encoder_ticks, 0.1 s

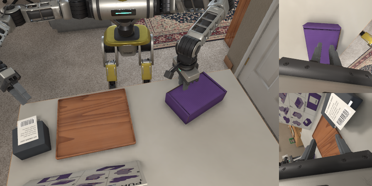R joints 103 79 -100 82 -48 59 18, 521 -396 165, 52 58 -63, -20 -63 -75, 55. L joints 123 37 -120 85 -65 90 -29, 487 236 173, -4 8 -100, -93 -37 1, 22. Torso joints 336. Base. Camera 1004 45 822, -60 1 -80, 4 100 -2
3215,2949,910,2983,1502,2716,2256,55,3451,2470,682,3010,1306,3069,1716,22,336,0,0,2048

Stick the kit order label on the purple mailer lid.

3168,2924,929,2817,1635,2810,2179,34,3472,2520,666,3001,1288,3107,1716,22,336,0,0,2048
